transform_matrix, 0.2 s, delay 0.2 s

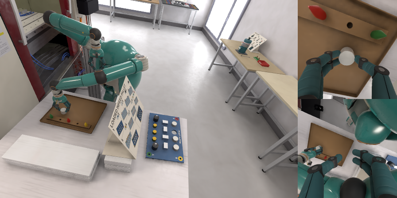R 245 -3 352, 0 -1 -100, -65 76 -1, 24, tips 0 -21 145, 12 20 147, -12 20 147. L 477 -160 42, -1 -2 -100, 51 -86 1, 31, tips 0 25 145, 12 -24 146, -12 -24 146. Base. Camera 991 636 969, -71 -21 -67, -41 90 15
right matrix: -0.757 -0.653 0.004 0.245 -0.653 0.757 -0.007 -0.003 0.001 -0.007 -1.000 0.352; gripper: 0.024; thumb: 0.000 -0.021 0.145; index: 0.012 0.020 0.147; middle: -0.012 0.020 0.147
left matrix: 0.862 0.506 -0.006 0.477 0.506 -0.862 -0.017 -0.160 -0.014 0.011 -1.000 0.042; gripper: 0.031; thumb: 0.000 0.025 0.145; index: 0.012 -0.024 0.146; middle: -0.012 -0.024 0.146
base: 0.000 0.000 0.000

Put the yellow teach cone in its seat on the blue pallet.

right matrix: -0.757 -0.653 0.004 0.245 -0.653 0.757 -0.006 -0.003 0.001 -0.008 -1.000 0.352; gripper: 0.025; thumb: 0.000 -0.022 0.145; index: 0.012 0.020 0.146; middle: -0.012 0.021 0.146
left matrix: 0.862 0.506 -0.013 0.477 0.506 -0.862 -0.008 -0.154 -0.015 0.000 -1.000 0.118; gripper: 0.017; thumb: 0.000 0.009 0.139; index: 0.012 -0.011 0.142; middle: -0.012 -0.012 0.142
